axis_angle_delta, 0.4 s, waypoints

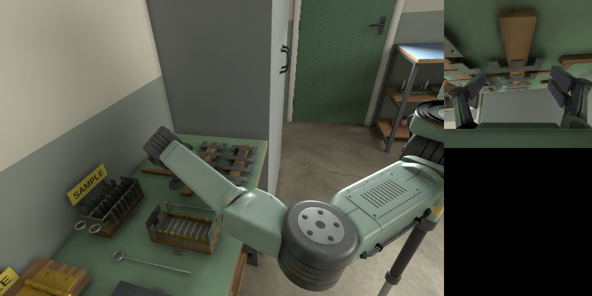R 811 -58 891, 6 -63 -78, 100 0 8, 112. Base. Camera 517 494 1356, 28 -80 -54, -96 -28 -9

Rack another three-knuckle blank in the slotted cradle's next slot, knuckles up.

position: 0.1 -0.1 -1.8; gripper: 11.1
base: 0.0 -0.1 0.0
